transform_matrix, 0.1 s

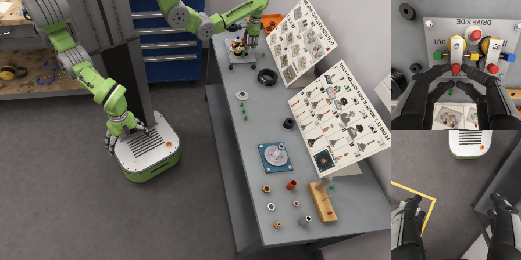R 430 -160 974, 0 0 -100, 0 100 0, 126, tips 18 -74 147, 18 74 147, -18 74 147, -18 -74 147. L 161 689 870, 0 0 -100, -89 45 0, 16, tips 19 16 147, 18 -16 148, -18 -9 145, -18 8 144. Base. Camera 950 -231 1761, -45 32 -83, 56 83 2
right matrix: -1.000 -0.001 -0.003 0.430 -0.001 1.000 0.003 -0.160 0.003 0.003 -1.000 0.974; gripper: 0.126; thumb: 0.018 -0.074 0.147; index: 0.018 0.074 0.147; middle: -0.018 0.074 0.147; ring: -0.018 -0.074 0.147
left matrix: -0.451 -0.892 0.004 0.161 -0.892 0.451 0.003 0.689 -0.005 -0.002 -1.000 0.870; gripper: 0.016; thumb: 0.019 0.016 0.147; index: 0.018 -0.016 0.148; middle: -0.018 -0.009 0.145; ring: -0.018 0.008 0.144
base: 0.000 0.000 0.000

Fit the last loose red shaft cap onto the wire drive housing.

right matrix: -1.000 -0.001 -0.003 0.430 -0.001 1.000 0.003 -0.159 0.003 0.003 -1.000 0.974
left matrix: -0.451 -0.893 0.004 0.160 -0.893 0.451 0.003 0.690 -0.004 -0.002 -1.000 0.870; gripper: 0.021; thumb: 0.019 0.018 0.147; index: 0.018 -0.019 0.147; middle: -0.018 -0.013 0.145; ring: -0.018 0.012 0.144
